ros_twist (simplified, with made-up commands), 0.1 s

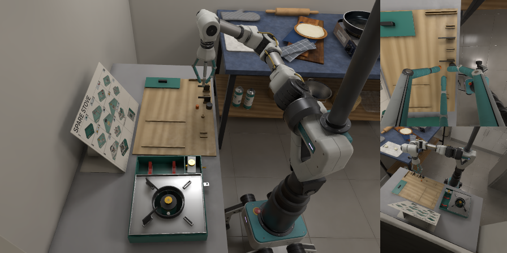R 352 -514 154, 1 0 -100, -76 64 0, 22, tips 0 -17 200, 15 9 200, -15 9 200. Base. Camera 592 474 963, -12 -65 -75, -99 14 4

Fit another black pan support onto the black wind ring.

twist: {linear: {x: -0.099, y: -0.179, z: -0.063}, angular: {x: -0.01, y: 0.07, z: 0.08}}
gripper: {position: 0.022}
thumb: {thumb_x: 0.000, thumb_y: 0.000, thumb_z: 0.000}
index: {index_x: 0.000, index_y: 0.000, index_z: 0.000}
middle: {middle_x: 0.000, middle_y: 0.000, middle_z: 0.000}
cmd_vel: {linear: {x: 0.000, y: 0.000}, angular: {z: 0.00}}
